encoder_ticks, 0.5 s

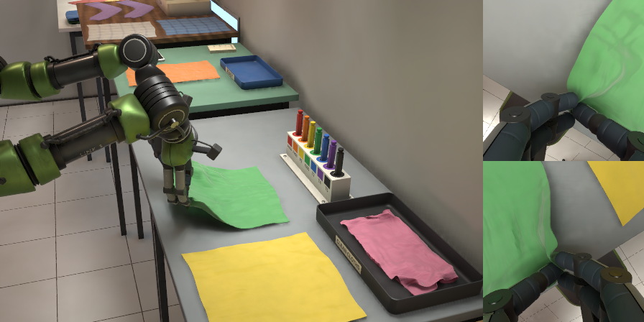R joints -13 -12 116 29 -76 133, 411 -94 72, 0 0 -100, -50 -86 0, 0, tips 0 -11 146, 12 1 146, -12 0 147. L joints -13 -11 115 29 -76 133, 414 92 72, 0 1 -100, 50 -87 -1, 0, tips 0 18 143, 12 5 144, -12 5 144. Torso joints 683. Base. Camera 257 -1021 634, 25 85 -46, 96 -29 0
1904,1915,3364,2377,1180,3560,0,0,-11,146,12,1,146,-12,0,147,1899,1921,3360,2374,1178,3562,0,0,18,143,12,5,144,-12,5,144,683,0,0,2048

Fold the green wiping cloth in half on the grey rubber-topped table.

1907,1941,3402,2373,1122,3588,0,0,5,139,12,-10,141,-12,-10,141,1906,1947,3397,2374,1120,3588,0,0,11,141,12,9,142,-12,10,142,683,0,0,2048
